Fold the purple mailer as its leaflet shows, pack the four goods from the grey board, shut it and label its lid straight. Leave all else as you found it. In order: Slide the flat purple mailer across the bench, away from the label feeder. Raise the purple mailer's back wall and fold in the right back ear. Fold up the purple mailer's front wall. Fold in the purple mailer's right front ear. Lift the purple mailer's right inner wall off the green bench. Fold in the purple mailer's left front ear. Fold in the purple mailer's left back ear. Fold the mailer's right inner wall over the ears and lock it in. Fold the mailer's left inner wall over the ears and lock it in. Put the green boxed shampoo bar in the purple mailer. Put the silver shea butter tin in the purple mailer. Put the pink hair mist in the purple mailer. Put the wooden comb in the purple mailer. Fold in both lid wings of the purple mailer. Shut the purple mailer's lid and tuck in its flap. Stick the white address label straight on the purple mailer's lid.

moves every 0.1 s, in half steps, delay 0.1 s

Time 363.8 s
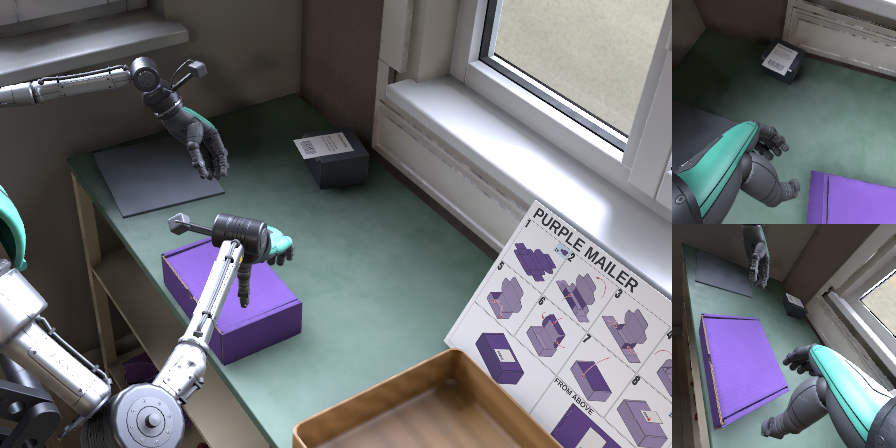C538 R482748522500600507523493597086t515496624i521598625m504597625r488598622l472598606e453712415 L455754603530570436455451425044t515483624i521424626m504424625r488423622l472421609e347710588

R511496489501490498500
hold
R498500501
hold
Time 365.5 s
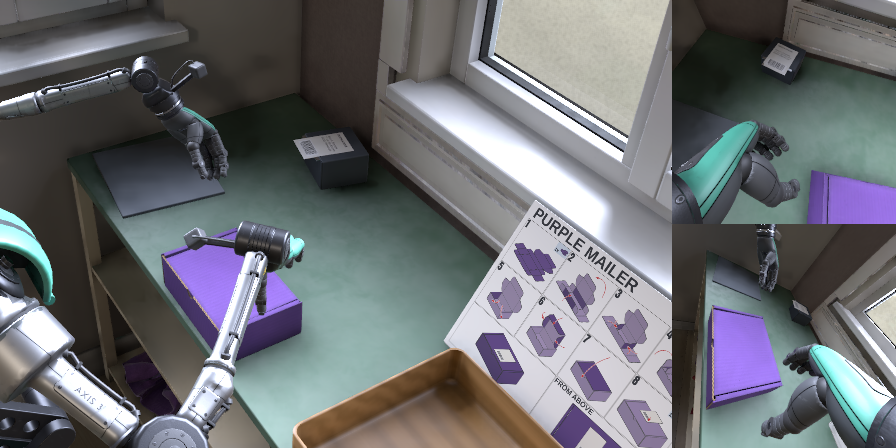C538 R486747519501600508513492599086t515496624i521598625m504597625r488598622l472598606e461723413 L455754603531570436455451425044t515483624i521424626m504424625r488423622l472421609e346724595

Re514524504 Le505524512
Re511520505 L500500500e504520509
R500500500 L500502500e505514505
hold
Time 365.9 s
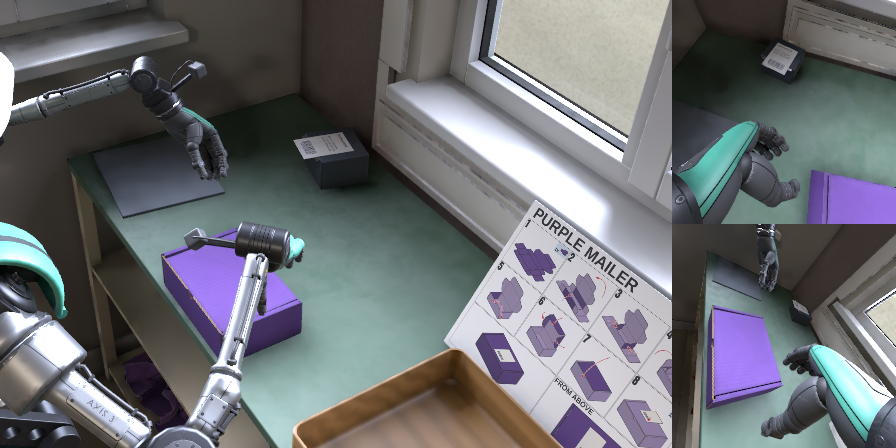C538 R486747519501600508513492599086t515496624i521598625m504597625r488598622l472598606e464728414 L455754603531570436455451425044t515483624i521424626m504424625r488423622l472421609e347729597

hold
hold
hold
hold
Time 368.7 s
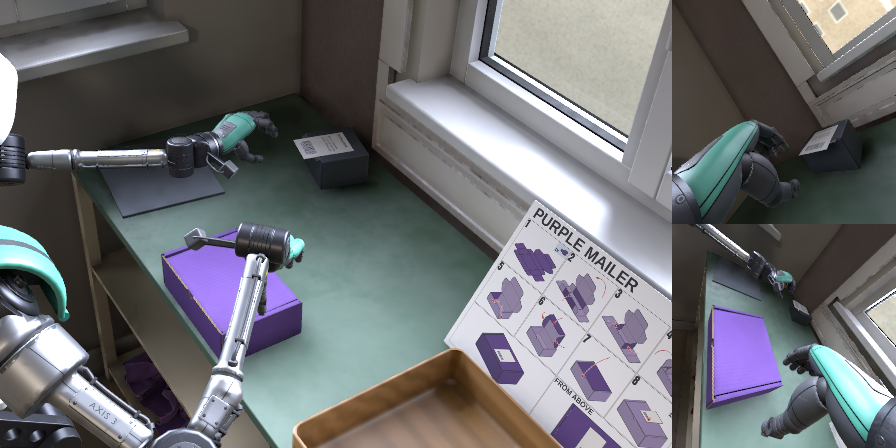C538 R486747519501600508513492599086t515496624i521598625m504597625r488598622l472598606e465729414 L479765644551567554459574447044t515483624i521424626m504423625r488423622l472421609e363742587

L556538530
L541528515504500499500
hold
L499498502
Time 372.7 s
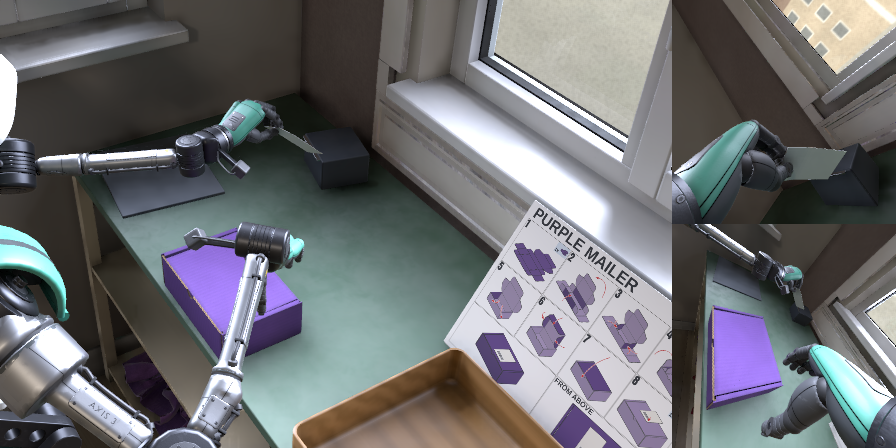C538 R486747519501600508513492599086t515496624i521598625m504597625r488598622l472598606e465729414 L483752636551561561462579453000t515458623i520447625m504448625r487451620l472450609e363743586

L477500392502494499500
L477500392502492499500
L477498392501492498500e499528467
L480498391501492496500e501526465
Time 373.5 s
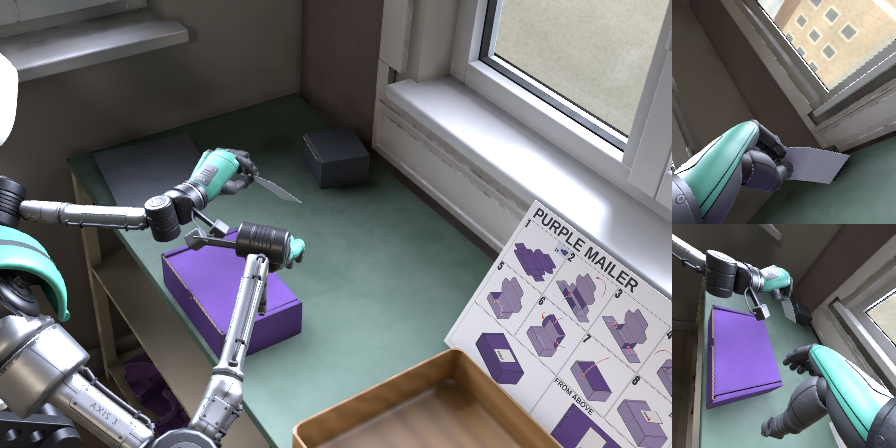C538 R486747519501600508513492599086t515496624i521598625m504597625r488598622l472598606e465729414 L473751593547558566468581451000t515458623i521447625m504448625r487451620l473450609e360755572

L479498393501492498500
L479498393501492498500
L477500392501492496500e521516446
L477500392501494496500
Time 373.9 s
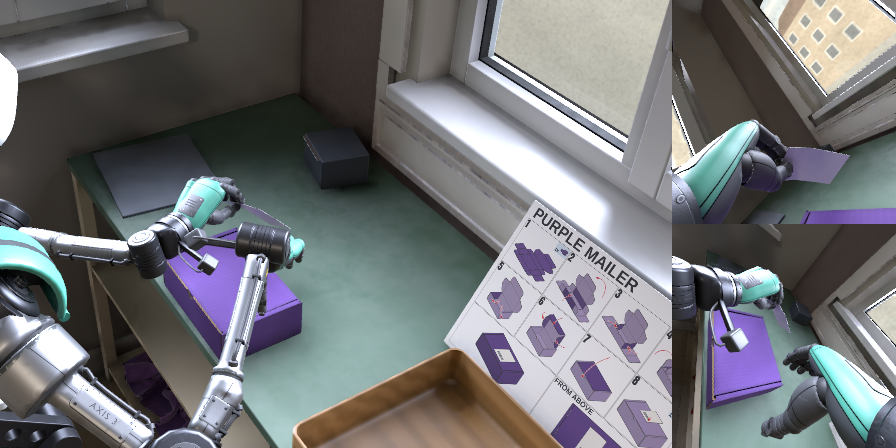C538 R486747519501600508513492599086t515496624i521598625m504597625r488598622l472598606e465729414 L469751571544557569472582450000t515458623i521447625m504448625r487451620l473450609e363760560

L478500395501494498500
L481498402502494499500
L483498415502494499500
L489500447
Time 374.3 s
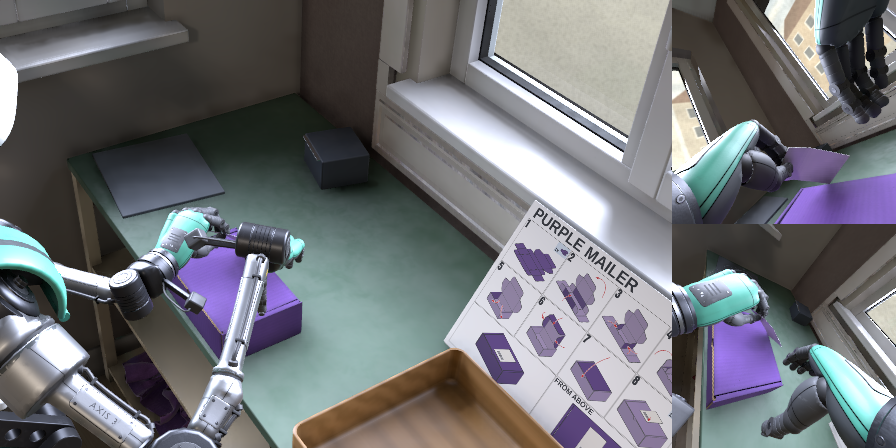C538 R486747519501600508513492599086t515496624i521598625m504597625r488598622l472598606e465729414 L464750549542556572476583450000t515458623i521447625m504448625r487451620l473450609e367762549

hold
hold
Lt500489496
hold
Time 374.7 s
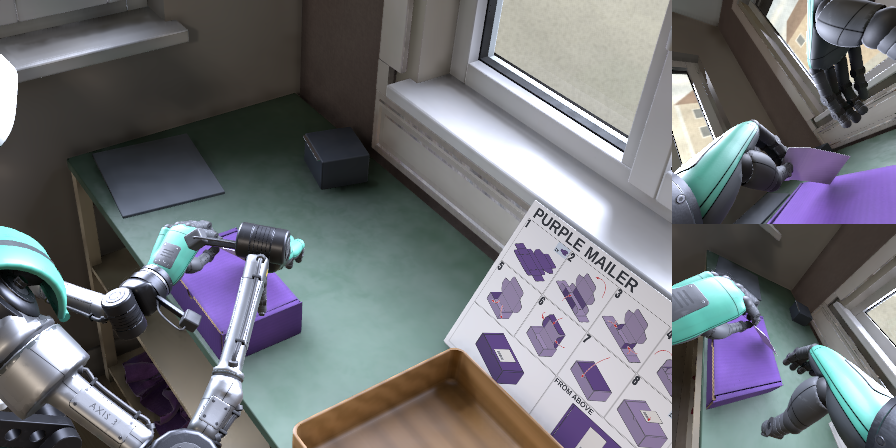C538 R486747519501600508513492599086t515496624i521598625m504597625r488598622l472598606e465729414 L462750542542555573477583450000t515458623i521447625m504448625r487451620l473450609e368763544

L500498500
Rt500506500i500493500m500494500r500495500l501487504 L500500500505502503500
Rt500512500i500487500m500488500r500489500 L502502501515504512500
Rt500512500i500486500m500488500r500488500 L502504501524506519500
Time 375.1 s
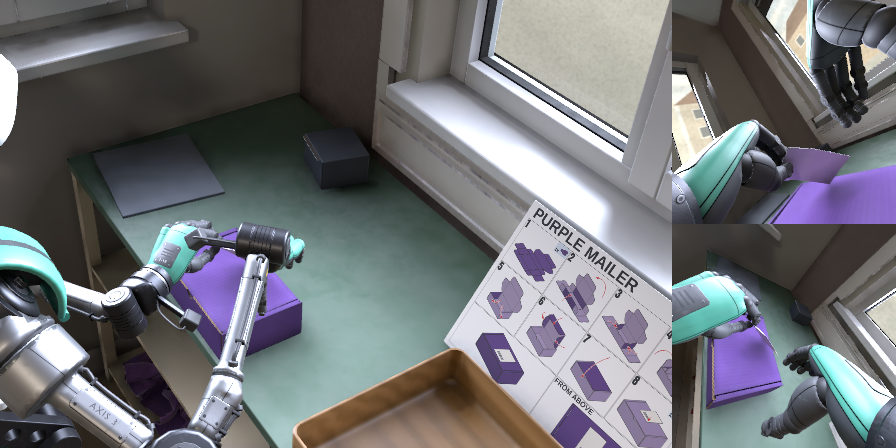C538 R486747519501600508513492599083t515497624i521596625m504596625r488596622l472595607e465729414 L463750542541554573476584451000t515458623i520447625m504448625r487451620l473450609e368763545

Rt500505500i500494500m500495500r500495500 L502502499528508520500
Rt500504500i500497500m500495500r500495500 L502502499528508520500e499494529
Rt500502500i500498500m500499500 L502504501526508519500
R500506508496492499500t500508500i500495500m500498500 L502504501526508519500
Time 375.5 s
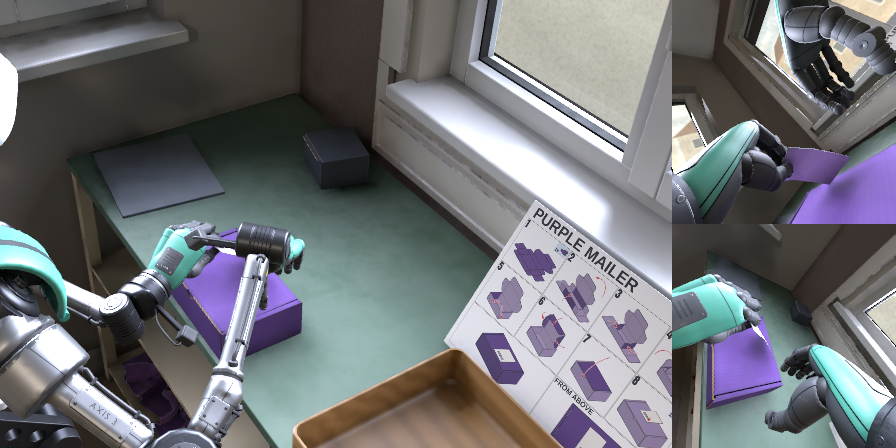C538 R486747519501600508513492599061t515508624i521584625m504585625r488586622l473585609e465729414 L463750542538546580462587468000t515458623i520447625m504448625r487451620l473450609e368762549

R500518525490480499500t500501500i500499500 L502504501526510519500
R500524539485472500500t500506500i500497500m500497500 L500510500521508516500
R500528546484468500500t500499500i500502500m500499500 L494526498511504507500
R500528546482468499500 L489538493504500501500
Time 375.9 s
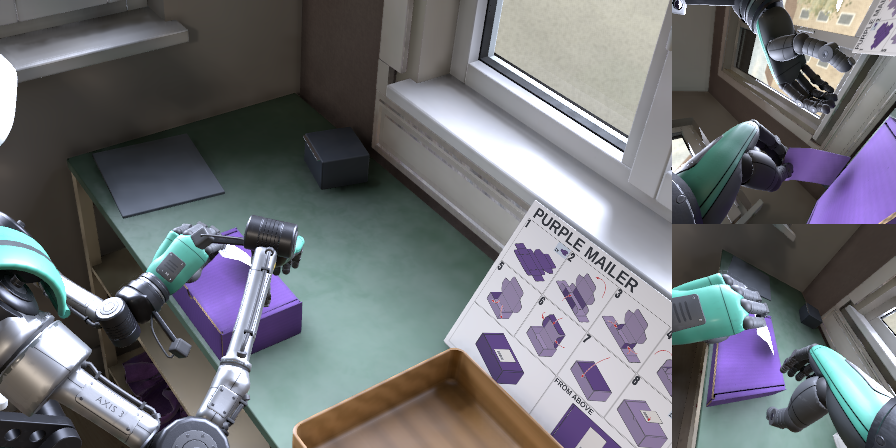C538 R486750523500600502501498600054t515513624i521580625m504583625r488583622l473585609e467730421 L463751543538536585450585486000t515458623i520447625m504448625r487451620l473450609e366761554

R499528543482468499500 L486540490
R497520534488474499500 L486540490501500498500
Rt500499500 L486540492
R499502504 L489532495501500498500
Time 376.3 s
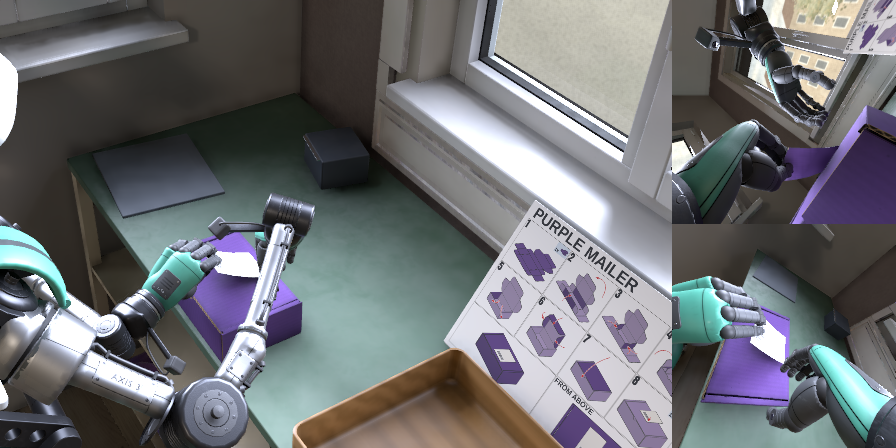C538 R486756531502599490479510597055t515512624i521582625m504582625r488583622l473585609e470730436 L461759541538534586450586488000t515458623i520447625m504448625r487451620l473450609e364762553

R501500498500500500500
L499504498
hold
hold
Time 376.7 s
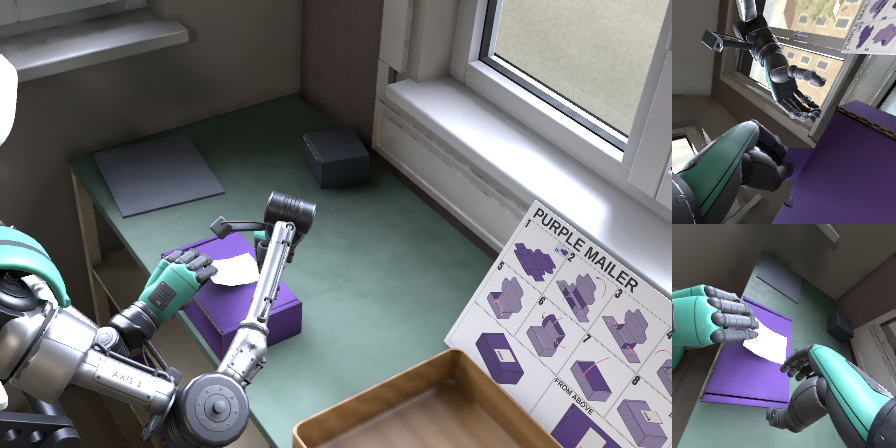C538 R486756531502599489478511597056t515512624i521582625m504582625r488583622l473585609e470730437 L459763540539534586450586489000t515458623i520447625m504448625r487451620l473450609e362763552

R483504518 L500498494
R467510537 L499498489
R458514547 L498498491
R463516546
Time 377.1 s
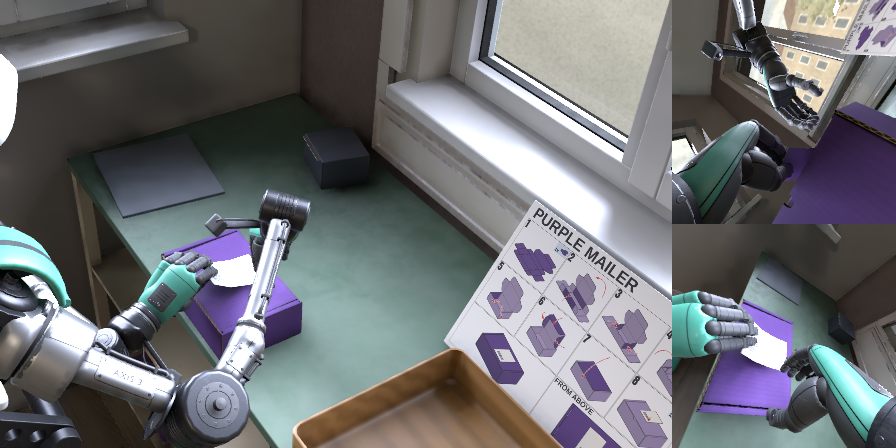C538 R483757535502599489478511597056t515512624i521582625m504582625r488583622l473585609e470731440 L459763539538534586450586488000t515458623i520447625m504448625r487451620l473450609e363763551

R470522535
R479526523
R488526513
R494522509
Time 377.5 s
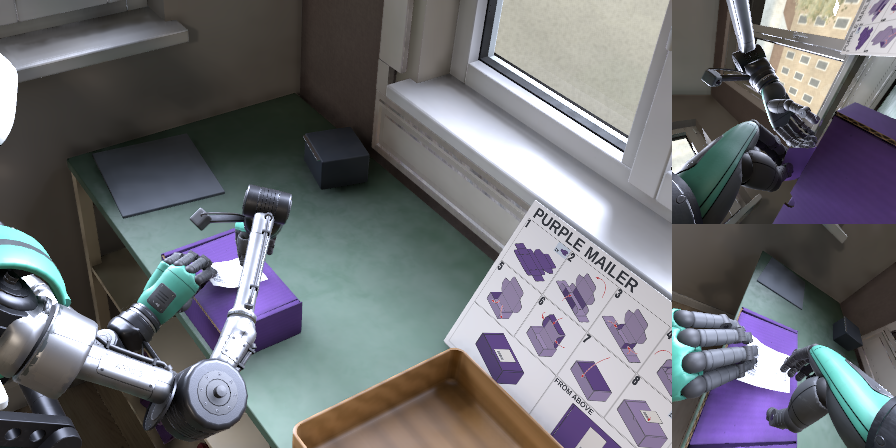C538 R477762542502599489478511597056t515512624i521582625m504582625r488583622l473585609e468733445 L459763539538534586450586488000t515458623i520447625m504448625r487451620l473450609e363763551

R497520505
R497518505
hold
R500506500
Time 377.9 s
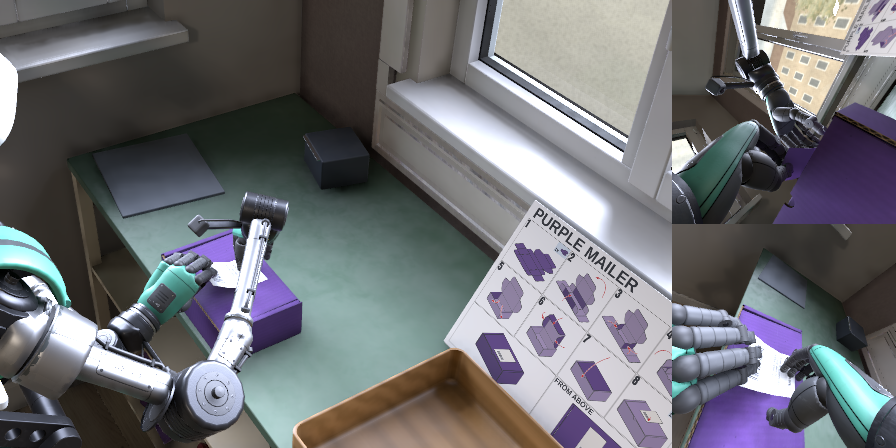C538 R476766544502599490478510597055t515512624i521582625m504581625r488583622l473585609e467735446 L459763539538534586450586488000t515458623i520447625m504448625r487451620l473450609e363763551

hold
Ri500501501m500502501
Rm500503501
hold
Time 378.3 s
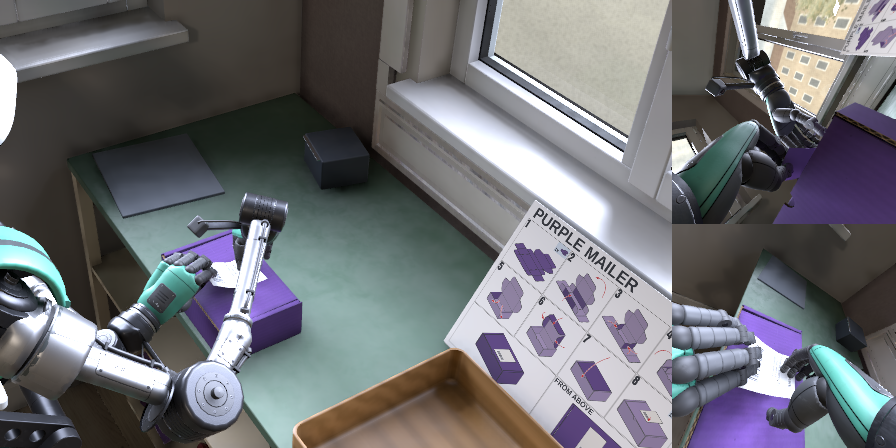C538 R476766544502600490478510597054t515512624i521581625m504581625r488583622l473585609e467735446 L459763539539534586450586488000t515458623i520447625m504449625r487451620l473450609e363763551

Ri500502500m500503501 Lt500492497i500507497
Rm500503501 Lt500497499i500502499m500502499
Lt500501500i500499500m500499500l500499500
Rm500504501 Lt500501500i500498500m500498500r500498500l500498500
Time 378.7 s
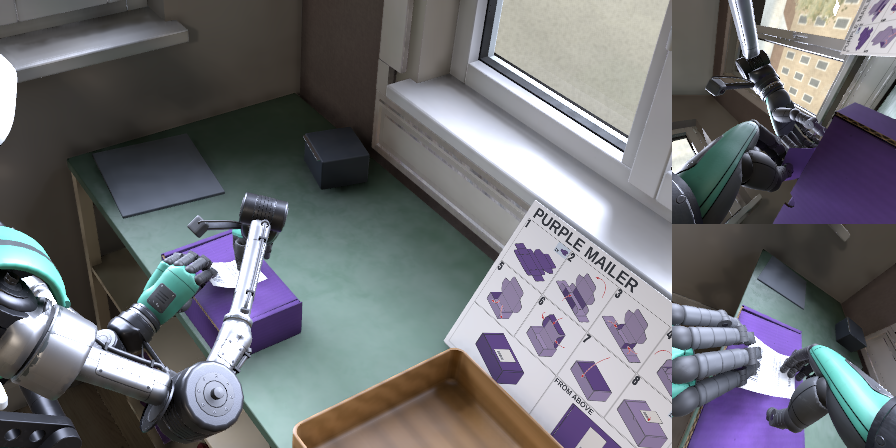C538 R476766544502600490478510597055t515511624i521581625m504581625r488583622l473585610e467735446 L459763539539534586450586488000t515459623i521447625m504449625r487451620l473450609e363763551

Ri500503500 Lt500502500i500498500m500498500r500497500l500497500
Lt500503500i500497500m500497500r500496500l500497500
Lt500507500i500494500m500493500r500492500l500495500
Lt500509500i500494500m500492500r500490501l500488500
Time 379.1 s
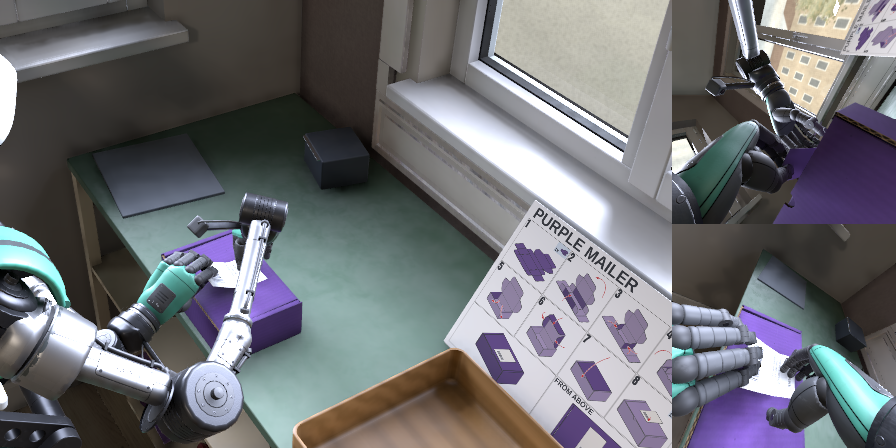C538 R476766544502600490478510597055t515511624i521582625m504582625r488583622l473585610e467735446 L459763539539534586450586488001t516461623i521445625m504446625r487448620l473447609e363763551

Rm500504502 Lt499510501i500495500l500490500
Rm500505502 Lt499508501l500493500
L500500500t498506501
Ri501500500 L496500499r500499500l500499500
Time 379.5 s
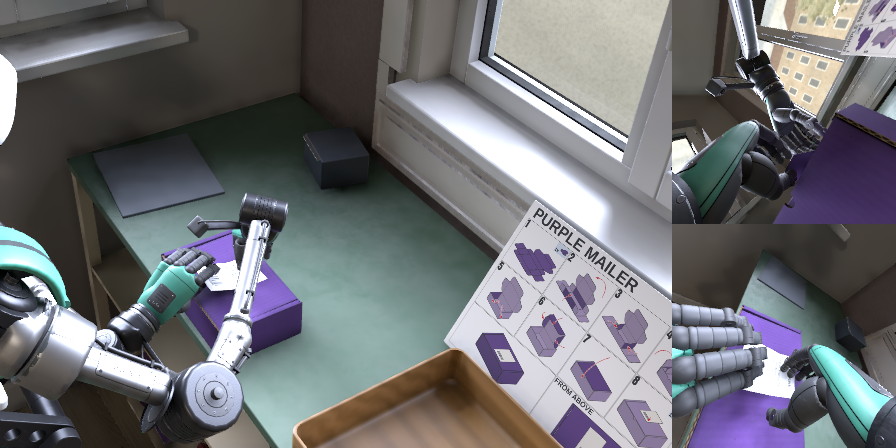C538 R476766544502600491478510597056t515511624i521583625m504581625r488583622l473585609e467735446 L459763539539534586450586488017t517471624i521438625m504438625r487438621l473436609e363763551

Ri500499500 L492500498
Ri500498500 L491498495t497501500
Rm499506501 L491498494t496499500
L492496492e501500502
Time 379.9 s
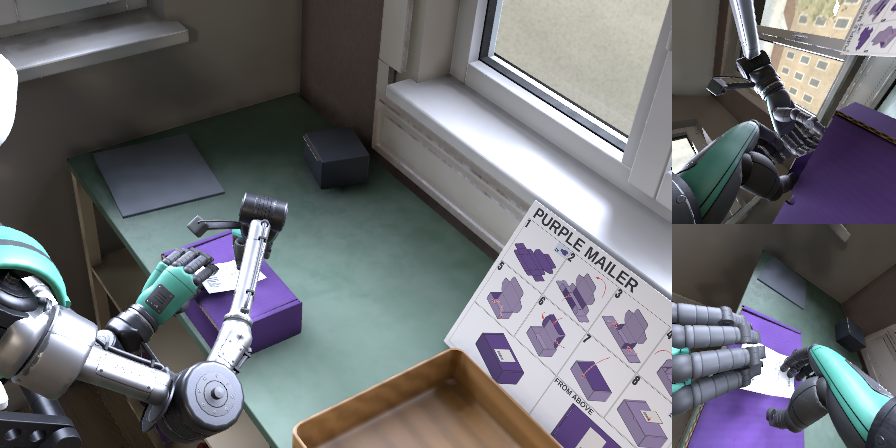C538 R476766544502600491478510597056t515511624i521583625m505581625r488583622l473585609e467735446 L458763539538534586450586488021t517474625i521438625m504438625r487437621l473435609e362763551

L493498494t497498500
L495498497t498498500
Lt498498499
Lt498498499
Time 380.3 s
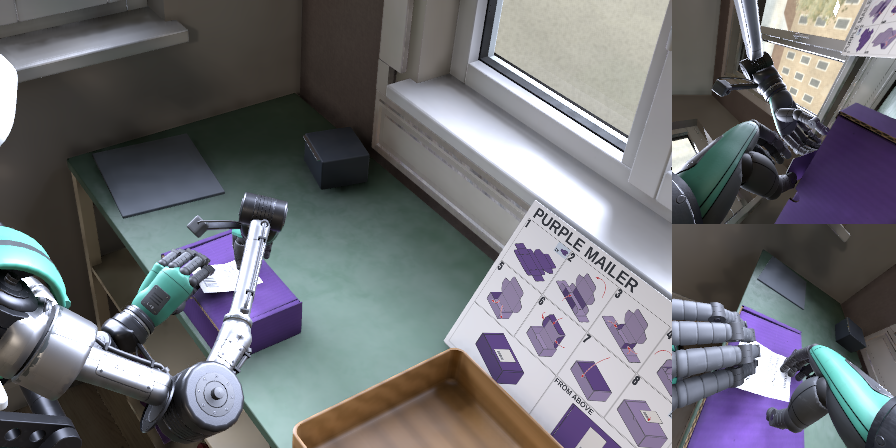C538 R476766544502600491478510597056t515511624i521582625m504584625r488583622l473585609e467735446 L457763537539534586450586488019t514472625i521438625m504438625r487437621l473435609e362763551

hold
Rm500503501 Lt501498500
Rm500502501 Lt502500500i500498500m500498500r500498500l500498500
L498500499t502506500i500492500m500492500r500492500l500492500
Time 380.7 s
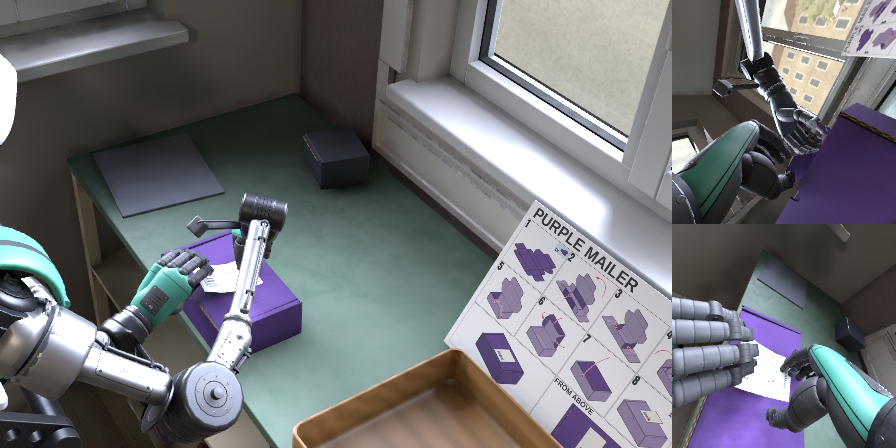C538 R476766544503600491478510597056t515511624i521582625m504584625r488583622l473585609e467735446 L457763537539534586450586488017t513470624i521438625m504438625r487437621l473435609e362763551

L495498497t501512500i500487500m500487500r500488500l500488500
Rm500501501 L491498494t500515500i500485500m500485500r500487500l500487500
L488498493r500490500l500490500
L470488490
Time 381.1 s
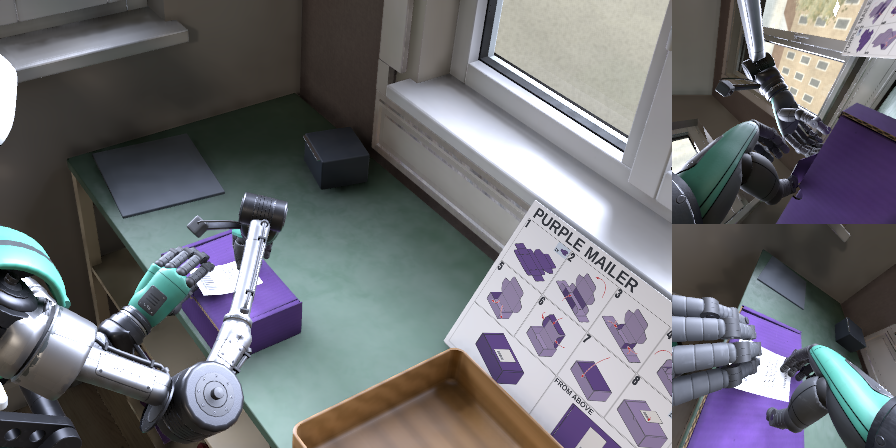C538 R476766544503600491478510597056t515511624i521582625m504584625r488583622l473585609e467735446 L456763536539534586450586488040t515480624i521425625m504426625r487426621l473423609e362763551

L446472486i500499500
Rm500501502 L432456498
Rm500500502 L432448521
R501498498 L440452546e454486556
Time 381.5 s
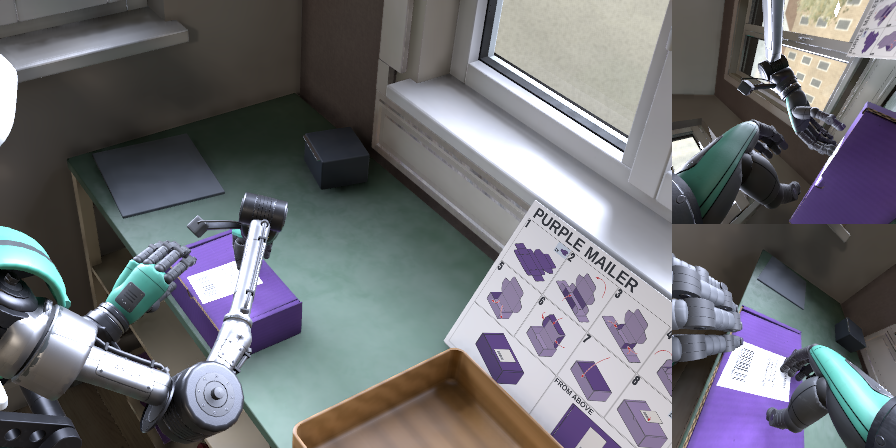C538 R476766544503600491478509597056t515511624i521582625m504584626r488583622l473585609e467735446 L444756535539534586450586488050t514486624i521421625m504421625r487420621l473418609e353763555

R501488498m500500501 L448458563e454478564
R484482483 L452462572e451472568
R456484463m500499499 L453466574e447466567
R453502460 L455468575
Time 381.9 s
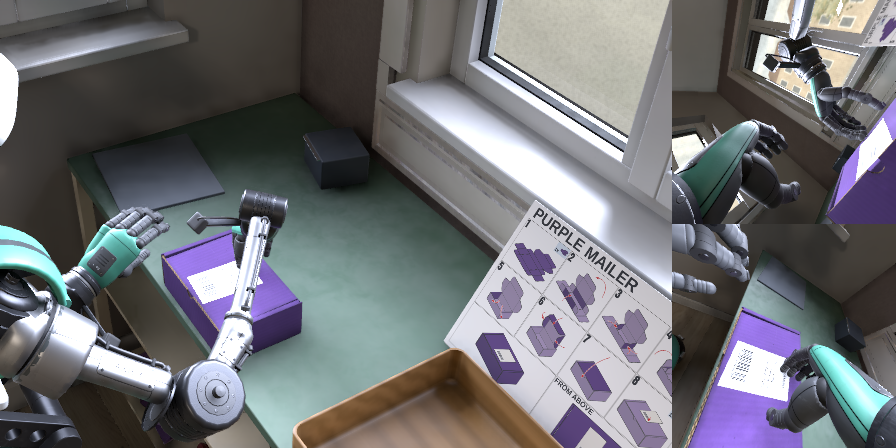C538 R475764543502599490478510597056t515511624i521582625m504584627r488583622l473585609e468734445 L435748546539534586450586488050t514486624i521421625m504420625r487420621l473418609e345760566

R473522478m500499499 L457468575
R493526496 L468478558
L484490529
R502498501m500501500
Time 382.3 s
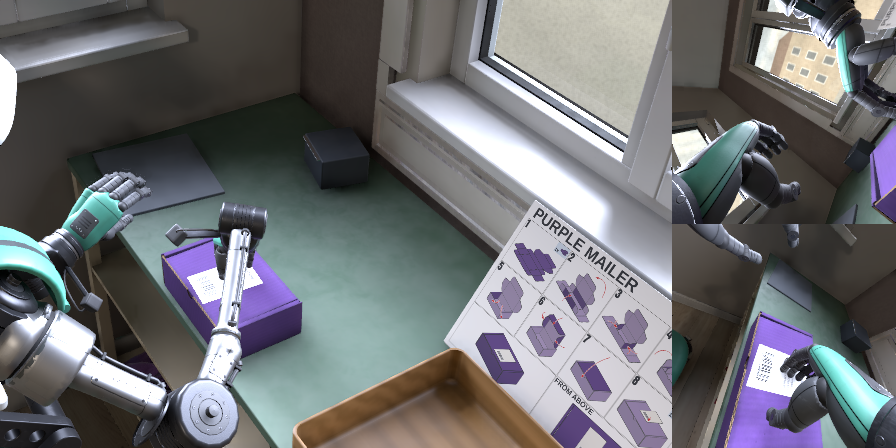C538 R468766538502599490478510597055t515511624i521582625m504581625r488583622l473585610e466737439 L426743561539534586450586488050t514486624i521421625m504420625r487420621l473418609e334751578

R499484502i500501500
R482478491m500502500 L502500499502500501500
R454482469m500501500 L500500500
R452502462
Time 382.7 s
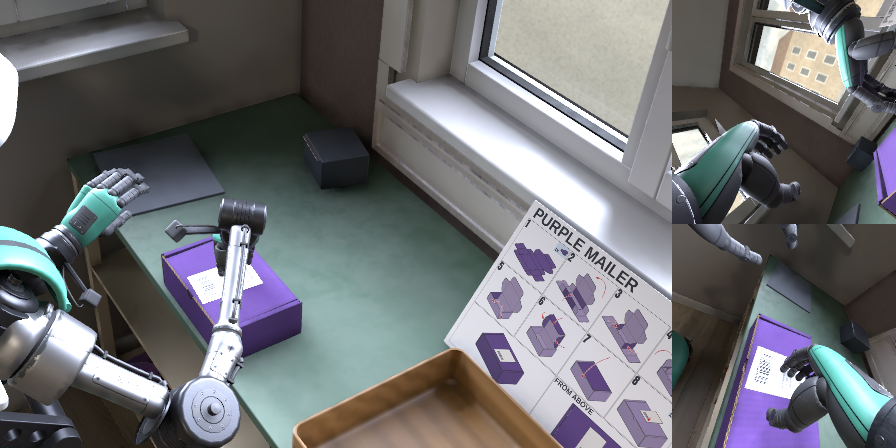C538 R466763537502599490478510597056t515511624i521582625m504583625r488583622l473585610e466736438 L426742562539534586450586489050t514486624i521421625m504420625r487420621l473418609e334750579

R473522478
R493526494
hold
hold
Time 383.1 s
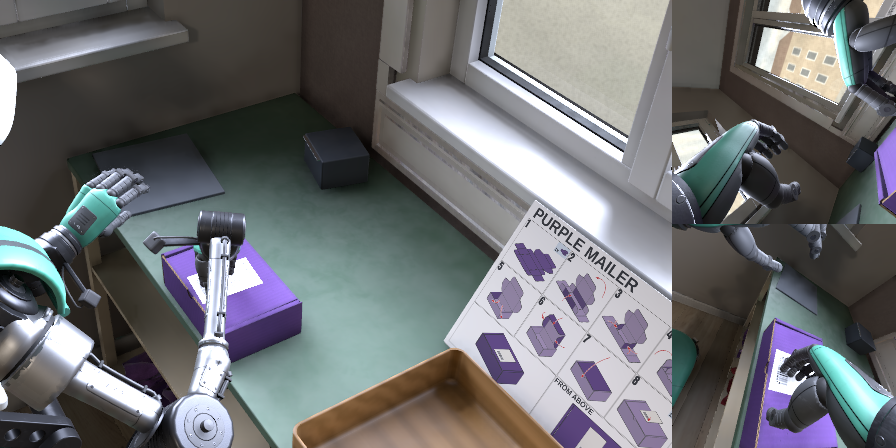C538 R460766533502599490478510597056t515511624i521582625m504582625r488583622l473585610e465738434 L426742562539533586450586489050t514486624i521421625m504420625r487420621l473418609e333750579

Rm500500501
R502478499
R505438495
R518418478
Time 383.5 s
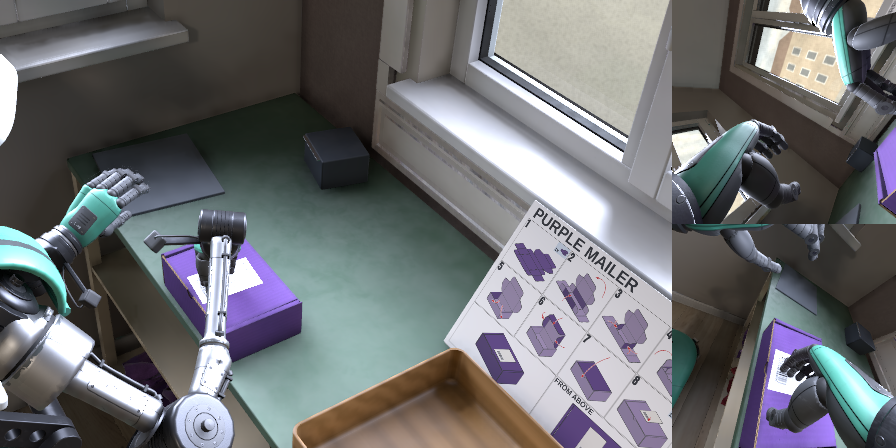C538 R461761533502599490478510597056t515511624i521582625m504582626r488583622l473585610e466736435 L426742562538534586450586489050t514486624i521421625m504420625r487420621l473418609e334750579

R534430451
R548448430
R556456422
R556458422
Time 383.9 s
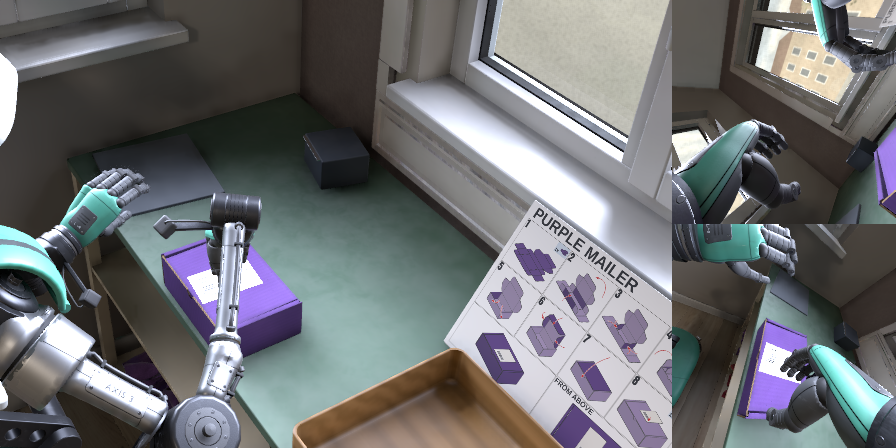C538 R468750522502599490478510597056t515511624i521582625m504582626r488583622l473585610e468732429 L426742562539533586450586489050t514486624i521421625m504420625r487420621l473418609e334750579

R556460424498500499500
R540470442
R520486472
hold
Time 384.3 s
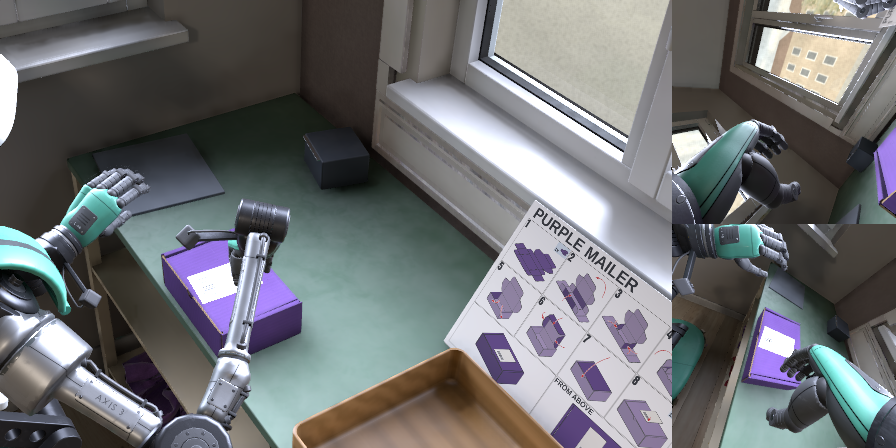C538 R478743509502599490478510597056t515511624i521582625m504582626r488583622l473585610e468726417 L426742562539533586450586489050t514486624i521421625m504420625r487420621l473418609e334750579

hold
R500502508 L503502497498500499500i500499500r500499500l500499500
R498516537 L521520475486502498500t501505500i500495500m500495500r500495500l500496500
R496534569 L543538454472506497500l500496500
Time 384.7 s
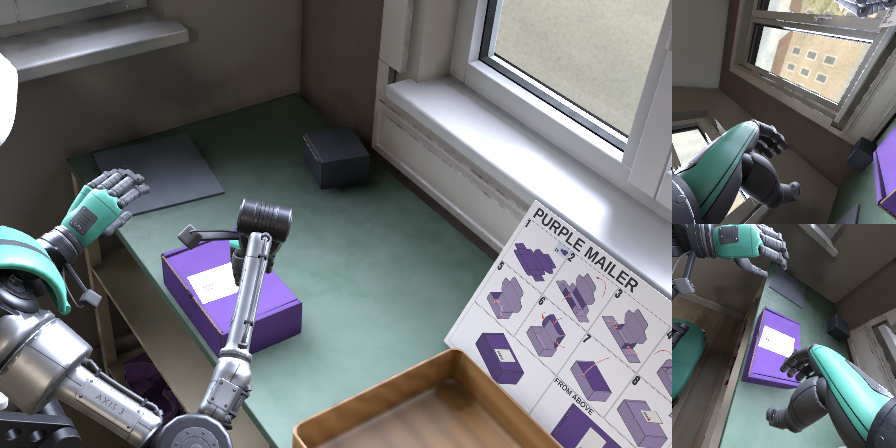C538 R478744511502599489478511597056t515511624i521582625m504582626r488583622l473585610e469726419 L427744560539536585451586486053t515487624i521419625m504419625r487419621l472416609e335752577

R495544590 L554548444464508496500l500497500e547540448
R496546594 L555550442464508496500e547534448
R494544594 L555550442464508496500e543530447
R493542589 L553550442464508496500e537526446
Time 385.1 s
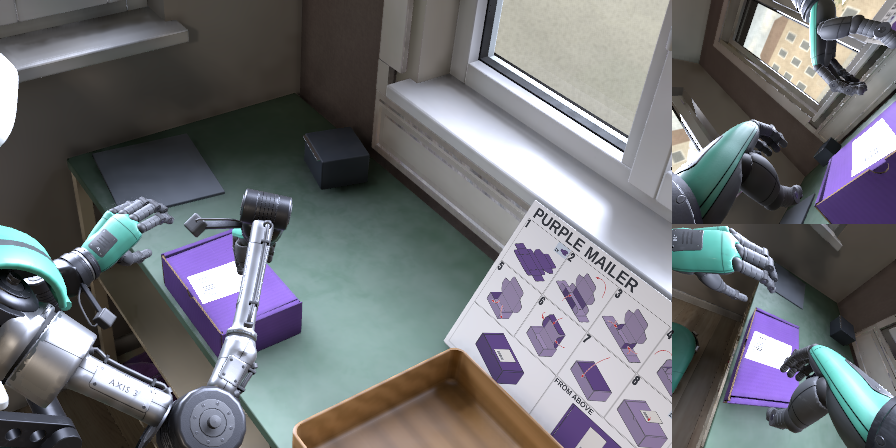C538 R477752528502599489478512597056t515511624i521582625m504582626r488583622l473585610e470730431 L437754549544553573452582470060t515491624i521416625m504416625r487416621l472413609e342758568

R493542571 L553550442464508496500e532520449
R495542548 L552550444466508497500e529516452
R495538526 L547552457473506499500
R495534511 L536554472484506500500
